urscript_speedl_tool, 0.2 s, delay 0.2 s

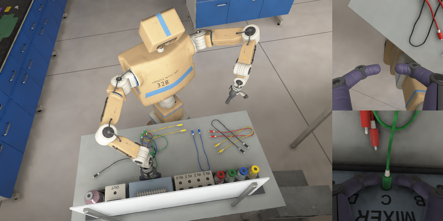R -204 1274 346, 3 98 -19, 99 0 13, 23, tips 0 -20 130, 0 19 130. L 326 1140 824, -10 99 9, -65 0 -76, 21, tips 0 19 130, 0 -19 131. Base. Camera 1312, -7 83 56, 100 9 0

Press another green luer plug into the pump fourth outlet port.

speedl(in_tool([0.061, 0.001, -0.101, 0.00, 0.00, 0.00]), a=5) # right
rq_move(210) # right
set_thumb([0.000, 0.000, 0.000]) # right
set_index([0.000, 0.000, 0.000]) # right
speedl(in_tool([0.000, 0.000, 0.000, 0.00, 0.00, 0.00]), a=5) # left
rq_move(211) # left
set_thumb([0.000, 0.000, 0.000]) # left
set_index([0.000, 0.000, 0.000]) # left
set_base([0.000, 0.000, 0.00])
